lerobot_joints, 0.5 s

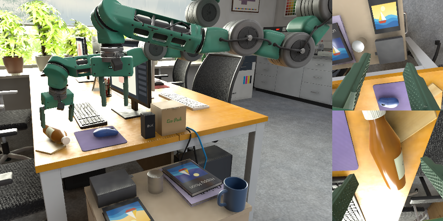R joints 20 24 55 5 133 93 -137, 569 -525 841, 1 -34 -94, 100 4 -1, 104. L joints -33 35 54 14 133 130 -142, 528 -108 994, 0 0 -100, 79 -61 0, 52. Torso joints 298. Base. Camera 889 515 1193, -64 -71 -29, -74 67 0
{"right_j1.pos": 20.0, "right_j2.pos": 24.0, "right_j3.pos": 55.4, "right_j4.pos": 5.4, "right_j5.pos": 133.1, "right_j6.pos": 93.1, "right_j7.pos": -137.2, "right_grip.pos": 100, "left_j1.pos": -33.2, "left_j2.pos": 35.4, "left_j3.pos": 54.1, "left_j4.pos": 13.9, "left_j5.pos": 132.7, "left_j6.pos": 130.2, "left_j7.pos": -141.5, "left_grip.pos": 50, "t1.pos": 298.1, "forward.pos": 0.0, "left.pos": 0.0, "turn_left.pos": 0.0}

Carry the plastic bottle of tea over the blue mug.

{"right_j1.pos": 22.4, "right_j2.pos": 36.3, "right_j3.pos": 32.8, "right_j4.pos": 6.3, "right_j5.pos": 137.3, "right_j6.pos": 80.7, "right_j7.pos": -131.3, "right_grip.pos": 81, "left_j1.pos": -33.2, "left_j2.pos": 35.6, "left_j3.pos": 54.0, "left_j4.pos": 13.8, "left_j5.pos": 132.6, "left_j6.pos": 130.2, "left_j7.pos": -141.5, "left_grip.pos": 50, "t1.pos": 298.4, "forward.pos": -0.1, "left.pos": 0.0, "turn_left.pos": 0.0}
